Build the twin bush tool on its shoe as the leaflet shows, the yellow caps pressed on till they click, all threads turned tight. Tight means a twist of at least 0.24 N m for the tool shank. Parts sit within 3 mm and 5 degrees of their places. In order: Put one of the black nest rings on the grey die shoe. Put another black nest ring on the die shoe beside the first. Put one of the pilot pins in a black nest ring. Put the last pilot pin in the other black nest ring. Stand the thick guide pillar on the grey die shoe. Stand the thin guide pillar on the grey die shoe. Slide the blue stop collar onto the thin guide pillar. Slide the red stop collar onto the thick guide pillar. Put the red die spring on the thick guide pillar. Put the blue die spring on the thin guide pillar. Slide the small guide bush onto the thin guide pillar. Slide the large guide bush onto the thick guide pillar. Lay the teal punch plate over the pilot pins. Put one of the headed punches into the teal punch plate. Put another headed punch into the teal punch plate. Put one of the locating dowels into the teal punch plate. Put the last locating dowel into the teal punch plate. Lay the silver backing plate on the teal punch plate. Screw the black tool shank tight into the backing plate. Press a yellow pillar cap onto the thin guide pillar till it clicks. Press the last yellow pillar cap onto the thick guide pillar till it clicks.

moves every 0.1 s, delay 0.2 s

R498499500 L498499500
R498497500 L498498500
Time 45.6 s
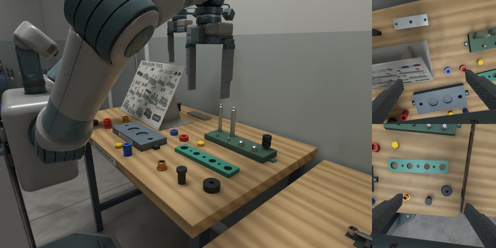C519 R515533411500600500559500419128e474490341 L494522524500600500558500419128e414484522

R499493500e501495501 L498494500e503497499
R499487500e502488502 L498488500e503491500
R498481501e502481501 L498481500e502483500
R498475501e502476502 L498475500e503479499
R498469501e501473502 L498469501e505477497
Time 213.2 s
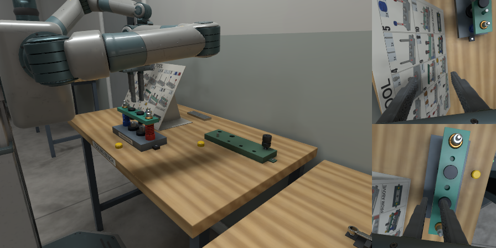C519 R451560500500600500423500436027e514497448 L449532560500600500423500437070e369450583

R567518482
R567518482
R567518481
R567518482
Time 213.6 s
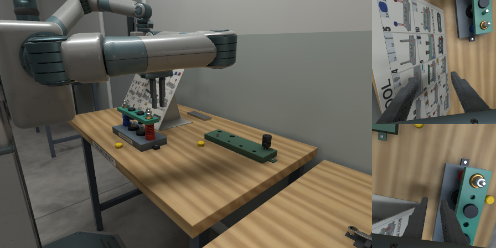C519 R474566494499600500423500436027e523504428 L449532560500600500423500437070e369450583

R567518482e506511456
R567518482e504508459
R567518482
R567518482
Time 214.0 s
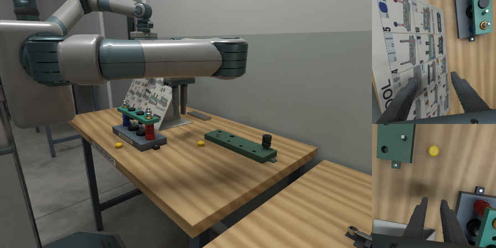C519 R497573488499600500423500436027e527509410 L449532559500600500423500437070e368450583

R567517482
R565517482
R555515485
R542511489
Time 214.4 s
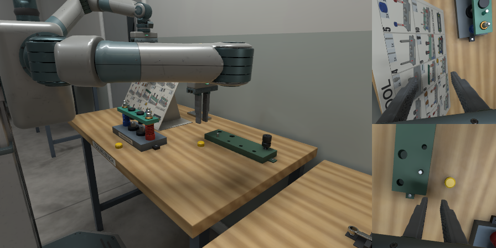C519 R520579482499600500423500436027e527512398 L449532559500600500423500437070e368450583

R525506493
hold
hold
hold
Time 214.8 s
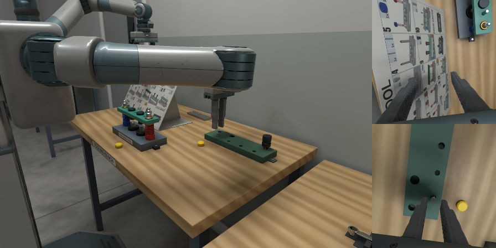C519 R534583478499600500423500436027e527514393 L449532559500600500423500437070e368450583

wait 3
R498498501
hold
R498499501
hold
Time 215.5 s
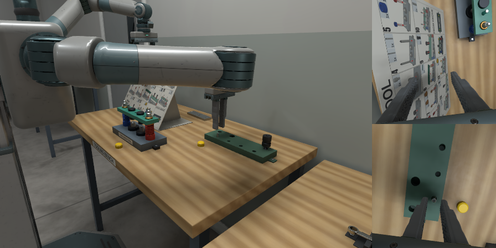C519 R534583478500600500423500436027e527514393 L449532559500600500423500437070e369450583

hold
R499499500
hold
R499501500
R499505499
R499512499
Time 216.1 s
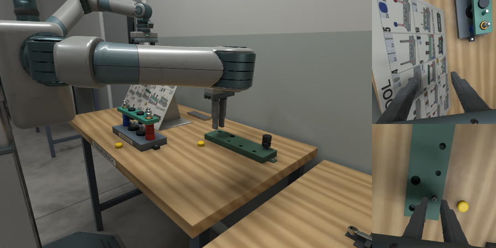C519 R534583479500600500423500436027e527514393 L449532559500600500423500437070e369450583

R499518499
R499520499
R499517500500501500500
R499512499
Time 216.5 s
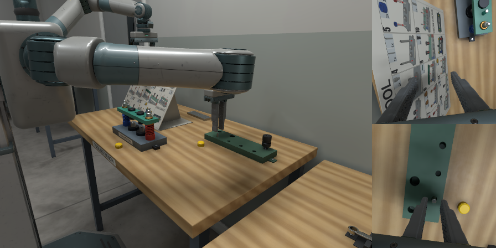C519 R534587479500600500423500436027e527516393 L449532559500600500423500437070e369450583

hold
hold
R500499500
R500499500500500500473
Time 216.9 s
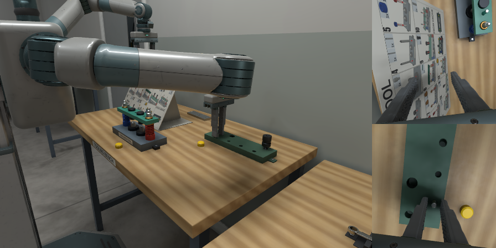C519 R534592478500600500422500437027e527518394 L449532559500600500423500437070e369450583

hold
hold
hold
hold
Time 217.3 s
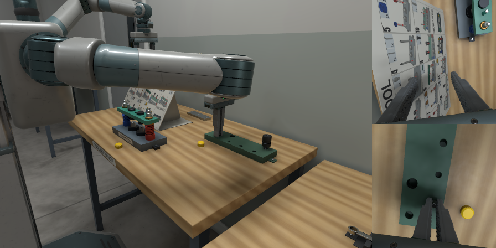C519 R534592479500600500422500437009e527518394 L449532559500600500423500437070e369450583

hold
R499491500
R499482500
R498468500
R495459499
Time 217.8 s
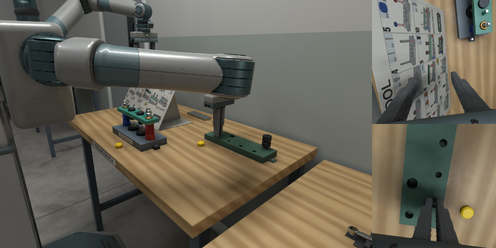C519 R534591479500600500422500437009e527518394 L449532559500600500423500437070e369450583

R480457499e501477502
R463460499
R448467499
R440472498
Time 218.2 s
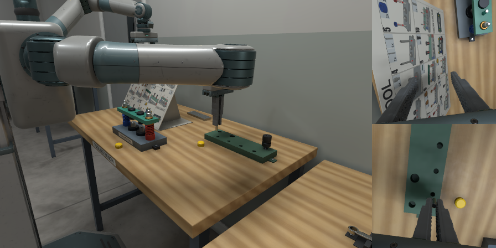C519 R531578479500600500422500437009e527513393 L449532559500600500423500437070e369450583

R437475498
R436477499
R436477499
R436478499
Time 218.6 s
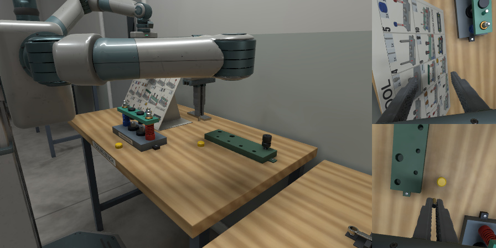C519 R511569478501600500422501437009e527507394 L449532559500600500423500437070e369450583

R436477499e498481527
R436477498e497479530
R436477498
R435479498
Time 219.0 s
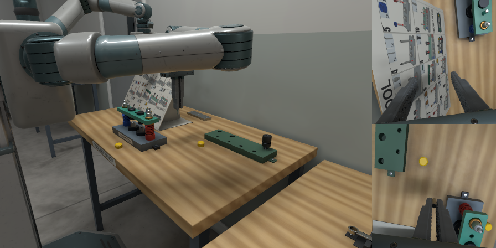C519 R490561478501600500422501437009e527502401 L449532559500600500423500437070e369450583

R437489499
R440501499
R452513499
R467518499
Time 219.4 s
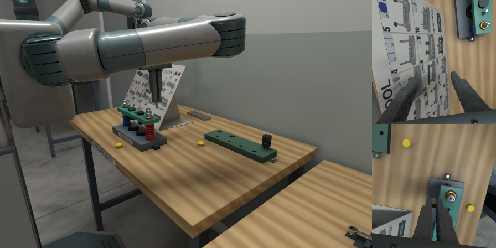C519 R469555478501600500422501437009e525495413 L449532559500600500423500437070e369450583

R483515499
hold
hold
R499499499
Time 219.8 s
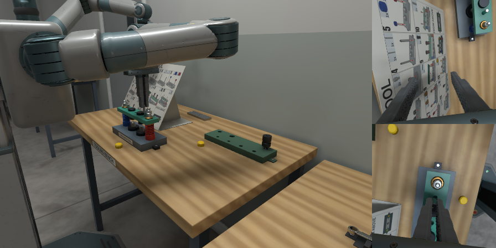C519 R458561478500600500422500437009e523496424 L449532560500600500423500437070e369450583

hold
hold
R499502498
R500504498500499500500
R500507497
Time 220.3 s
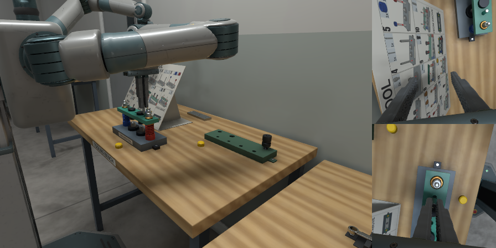C519 R458561478500600500422500437009e523497424 L449532560500600500423500437070e369450583

R500508498
R499509498
R499510498
R499510498
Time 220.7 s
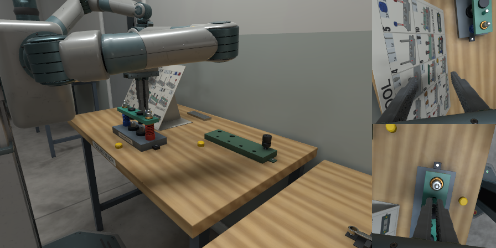C519 R458563477500600500423500436009e524499424 L449532559500600500423500437070e369450583

R499511498
R499511498
R499511498
hold
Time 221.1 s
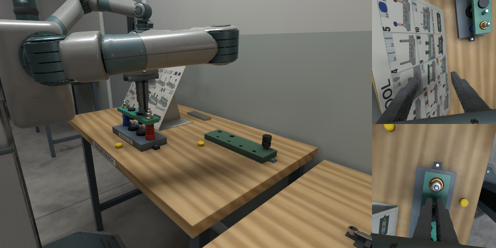C519 R458566477500600500423500436009e524501424 L449532559500600500423500437070e369450583

R499507498
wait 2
R499503499 L507495496
R499500499499500500514 L516489493500501500500
L530480487500503500500
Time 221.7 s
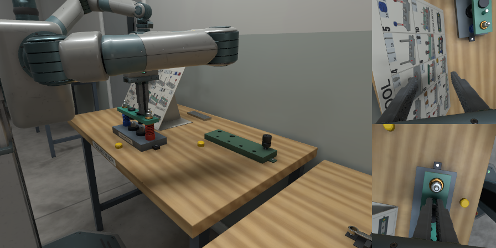C519 R458567477500600500423500436009e524502424 L449532559500600500423500437070e369450583

R499499499 L541473483500504500500e539489480
Re500496499 L548469480500504500500e546487475
R500496499 L549468480500504499500e547489473
R500488499 L541473483
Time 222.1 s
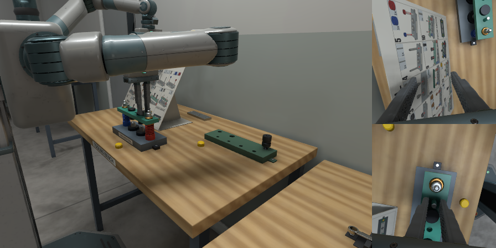C519 R458567477500600499423500436023e524502425 L457527557500600500421500439070e376448579

R504478498 L531480487501502499500
R520470495 L517488493
R538470490 L507494496
R555481486
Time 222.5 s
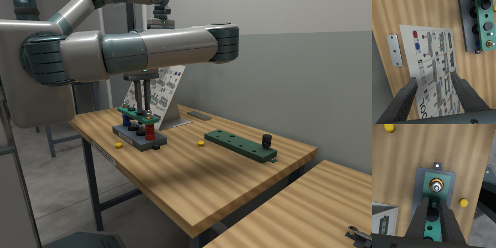C519 R459564477500600499423500436023e524499424 L472518551500600500419500441070e389444571

R563494483500500500525
R566507482
R566514483e503517444
R566517483
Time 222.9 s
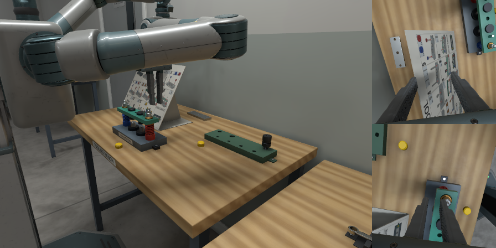C519 R474557473500600500423500436037e526497407 L474516550500600500419500442070e391444570

R566518483
R566518483
R564518484
R554516487
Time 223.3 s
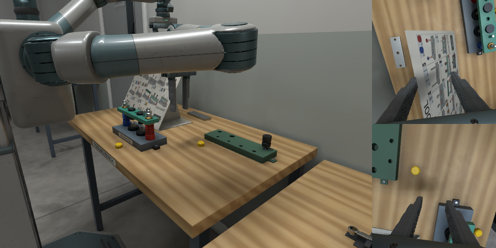C519 R497562468499600499423499436048e527503389 L475516550500600500419500442070e391444570

R541512490
R524507494
hold
hold
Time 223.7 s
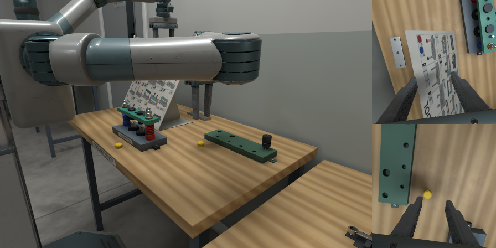C519 R517568463499600499423499436048e525507379 L475516550500600500419500442070e391444570

hold
hold
hold
L498500501
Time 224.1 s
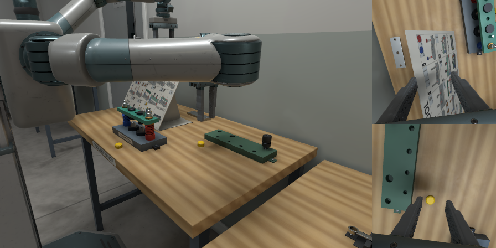C519 R519569462500600499423500436048e525508378 L474516550500600500419500442070e391444570

L498500502
hold
L498499501
hold
R499499500
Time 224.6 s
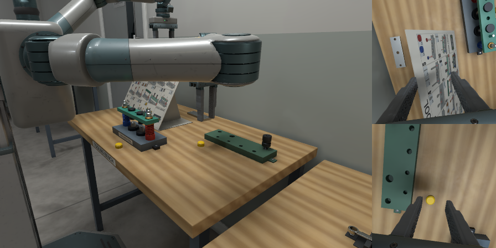C519 R519569462500600499423500436048e525508378 L474517550500600500419500442070e391444570

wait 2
B506500500
B517501500
B530502500
B540503500
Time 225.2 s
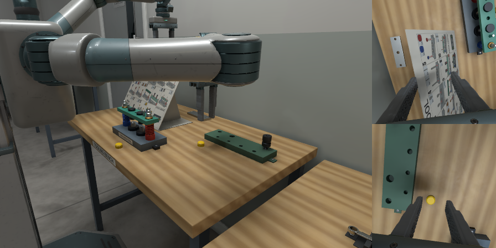C519 R520568462500600500423500436048e526508378 L475516551501600501419501442070e391444570

B546503499
B547503499
B543502499
B534502500
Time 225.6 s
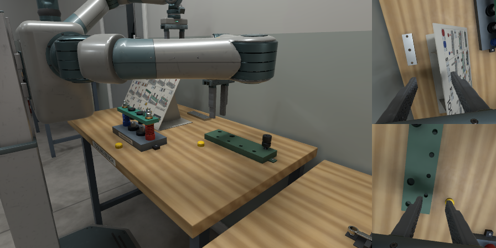C519 R534569474500600499423499436048e537508388 L489517562500600500419500442070e403444580

B523501500
hold
hold
hold
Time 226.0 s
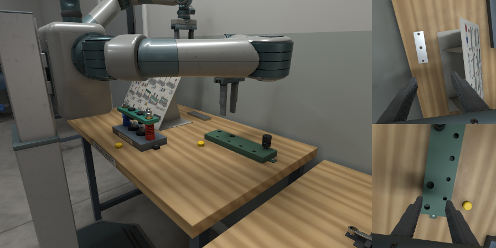C519 R544569482500600499423499436048e548508397 L499517570500600500419500442070e414444589

hold
hold
hold
hold
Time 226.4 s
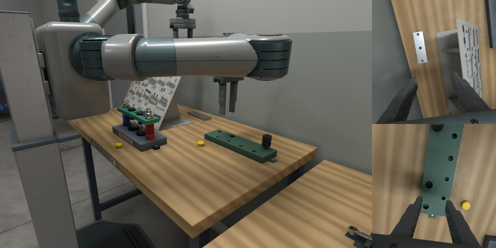C519 R543568481500600500423500436048e549508397 L497516569501600501419501442070e414444589

hold
hold
hold
hold
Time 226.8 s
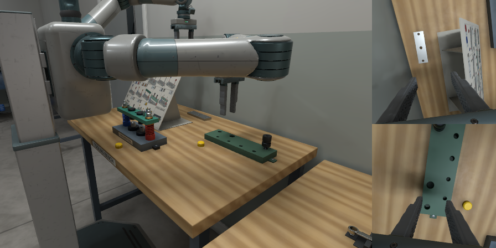C519 R543569481500600499423500436048e549508397 L498517570500600500419500442070e415444589

hold
L502509500
L506521499
L513538498e522519503
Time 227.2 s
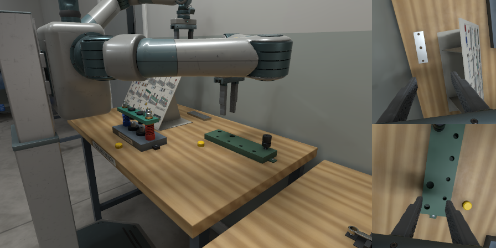C519 R543569481500600499423500436048e549508397 L498517569500600500419500442070e415444589

L519552498e528524502
L522560497e532529502
L523564497e534532501
L523563497e534534500
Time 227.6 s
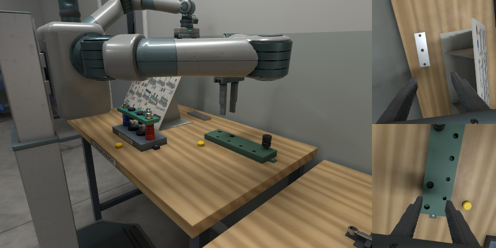C519 R543569481500600499423500436048e549508397 L503530569500600500419500442070e420449590

L523563497e534536499
L523563497e535538497
L523561497e533539496
L519552498e528535496
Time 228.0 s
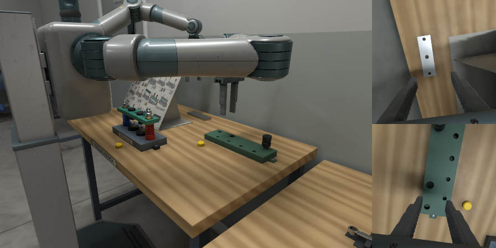C519 R543569481500600499423500436048e549508397 L511551568500600500419500442070e431459590

L514540498e521528496
L508522499e512517498
L502510500e506509499
Le503504500
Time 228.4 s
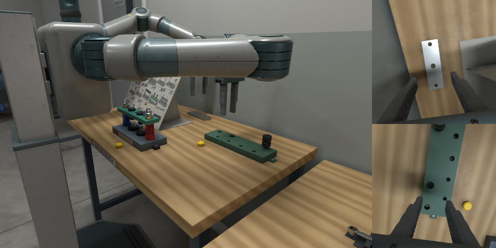C519 R543569481500600499423500436048e549508397 L518569567500600500419500442070e440470589

hold
hold
hold
L499508500
L499519500
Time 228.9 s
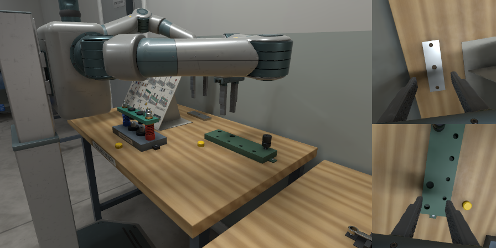C519 R543568481500600499423500436048e549507397 L519570567500600500419500442070e442472589

L498536500e510523501
L498547500e511535504
L498547500e508539507
L499537500
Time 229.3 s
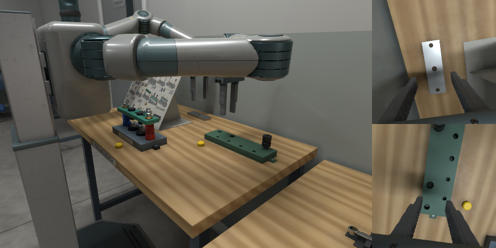C519 R543569481500600499423500436048e549508397 L519576567500600500419500442070e443475589

L499521500
hold
hold
hold
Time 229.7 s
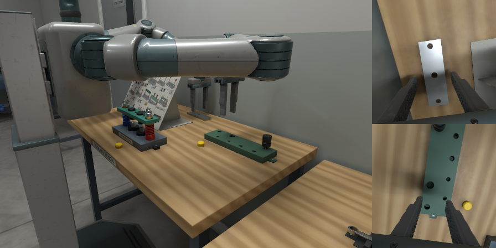C519 R543569481500600499423500436048e549508397 L519590567500600500419500442070e445486591

hold
L499503501499501500500
L498508501
L498514500
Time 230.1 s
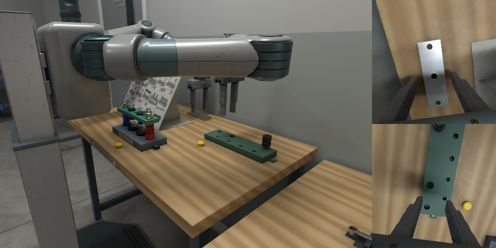C519 R543569481500600499423500436048e549508397 L519590567500600500419500442070e445486591

L498518500500500500500
L499517500
L499513500
L499508500
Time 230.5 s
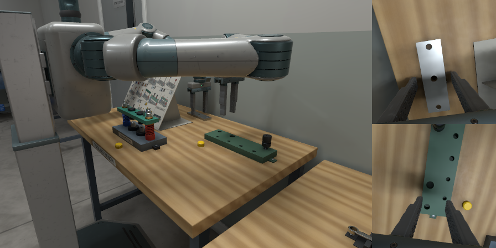C519 R543569481500600499423500436048e549508397 L519595567500600500418500442070e446489591

hold
hold
L498499500500500500460
L498499500500500500460
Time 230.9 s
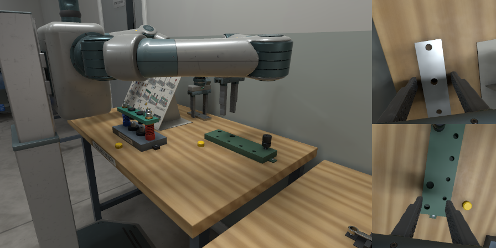C519 R543569481500600499423500436048e549508397 L519598567500600500418500442070e446492591

L498499500500500500460
L499499500500500500490
L499499500500500500490
L499499500500500500490
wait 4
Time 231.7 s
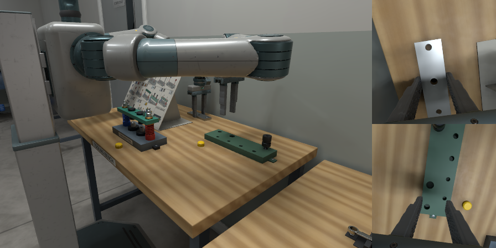C519 R543569481500600499423500436048e549508397 L519598567500600500418500442050e446492591

L499487500
L498474499e497485499
L497453496e492471499
L494437492e490462498
L492427488e488459497
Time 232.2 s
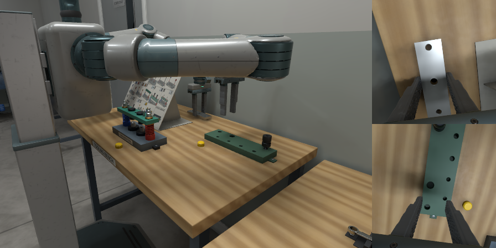C519 R543569481500600499423500436048e549508397 L519594567500600500418499442050e446490591

L491425485e487458495
L490426483e487460493
L490428482e487462492
L490428483e487463491
